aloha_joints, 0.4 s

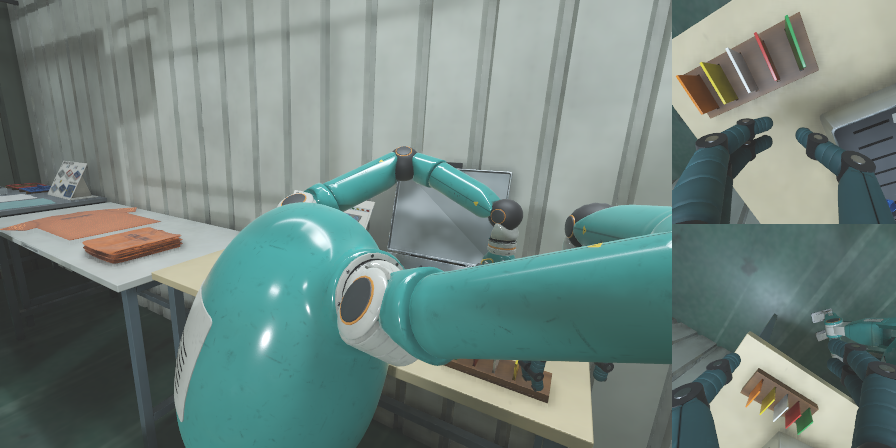R joints -16 118 47 129 -65 81 68, 328 -303 153, 0 0 -100, -96 28 0, 96, tips 0 -57 146, 12 56 147, -12 56 147. L joints 132 34 -103 90 -61 67 170, 460 -39 103, -2 -4 -100, -11 99 -4, 24, tips 0 21 145, 12 -20 146, -12 -20 147. Torso joints 436. Base. Camera -191 -605 511, 37 89 -25, 92 -38 1
[2.302, 0.596, -1.800, 1.575, -1.065, 1.164, 2.965, 0.19, 0.000, 0.021, 0.145, 0.012, -0.020, 0.146, -0.012, -0.020, 0.147, -0.273, 2.062, 0.816, 2.256, -1.130, 1.413, 1.188, 0.76, 0.000, -0.057, 0.146, 0.012, 0.056, 0.147, -0.012, 0.056, 0.147, 0.436, 0.000, 0.000, 0.000]

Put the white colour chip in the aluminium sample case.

[2.418, 0.522, -1.952, 1.572, -0.912, 1.051, 2.989, 0.20, 0.000, 0.021, 0.146, 0.012, -0.021, 0.147, -0.012, -0.021, 0.147, -0.285, 2.067, 0.814, 2.255, -1.133, 1.404, 1.187, 0.76, 0.000, -0.058, 0.146, 0.012, 0.057, 0.146, -0.012, 0.056, 0.146, 0.438, 0.000, 0.000, 0.000]
